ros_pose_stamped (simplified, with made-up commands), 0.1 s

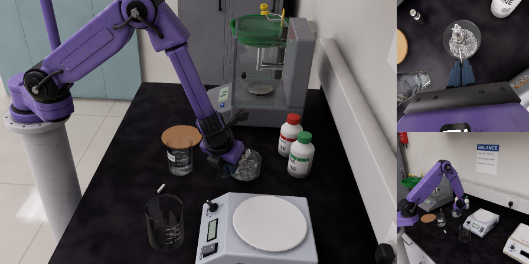R 512 -33 66, 22 44 -87, 88 -47 -1, 7. Camera 515 -806 686, -9 83 -56, 99 11 -1
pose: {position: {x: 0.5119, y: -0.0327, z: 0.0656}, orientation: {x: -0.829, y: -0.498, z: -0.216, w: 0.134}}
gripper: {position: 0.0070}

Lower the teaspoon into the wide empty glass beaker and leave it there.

pose: {position: {x: 0.5106, y: -0.0371, z: 0.0687}, orientation: {x: -0.812, y: -0.488, z: -0.273, w: 0.167}}
gripper: {position: 0.0000}
